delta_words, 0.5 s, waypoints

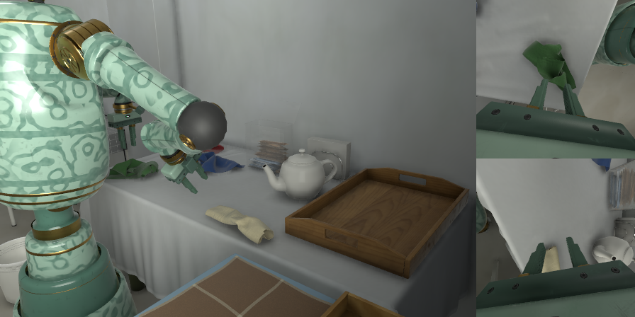R -135 409 1036, 37 82 44, 56 -57 60, 42. L -423 370 1359, 0 100 0, -69 0 -73, 31. Base. Camera 495, -1 31 95, 100 5 0

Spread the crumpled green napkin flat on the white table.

R left 50 up 4 away 140 tipnear 8 ccw 10 tipleft 14 close 1 L left 15 away 26 B500500500
